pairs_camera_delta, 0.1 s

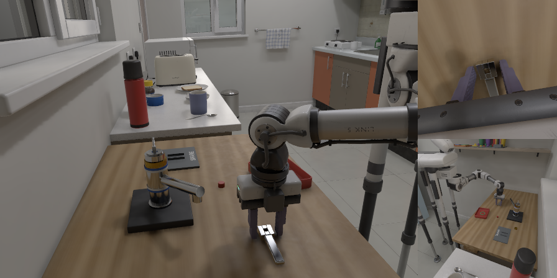R 115 182 630, 4 91 42, 99 -9 10, 42. Base. Camera 413, -5 -93 -35

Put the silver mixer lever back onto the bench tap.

position x=-1 y=+0 z=+1 rotation rx=-0.1 ry=-1.4 rz=-0.5 | base forward=+0 left=+0 turn_left=+0.0
